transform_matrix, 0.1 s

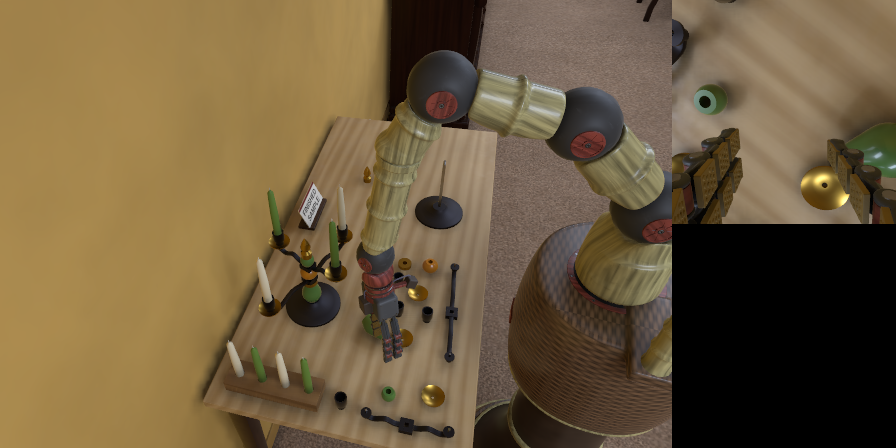R 476 126 87, -12 11 -99, 68 -71 -16, 73. Base. Camera 291 799 1177, 28 -66 -70, -94 -35 -5
matrix: 0.722 0.682 -0.118 0.476 0.692 -0.713 0.113 0.126 -0.007 -0.163 -0.987 0.087; gripper: 0.073
base: 0.000 0.000 0.000

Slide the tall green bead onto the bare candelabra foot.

matrix: 0.784 0.606 -0.133 0.478 0.617 -0.785 0.056 0.122 -0.071 -0.126 -0.989 0.095
